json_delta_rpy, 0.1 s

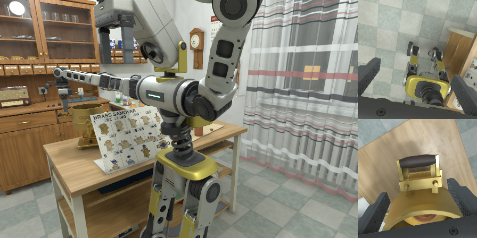R 264 -737 253, 1 0 -100, -23 -97 0, 90. L 307 148 528, 0 0 -100, 0 -100 0, 110. Base. Camera 524 643 524, -61 -75 -27, -77 63 -1

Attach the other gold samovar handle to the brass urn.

{"right": {"position": {"x": 6.8, "y": 4.2, "z": 6.7}, "rotation": {"roll": 0.1, "pitch": -0.1, "yaw": 9.1}}}
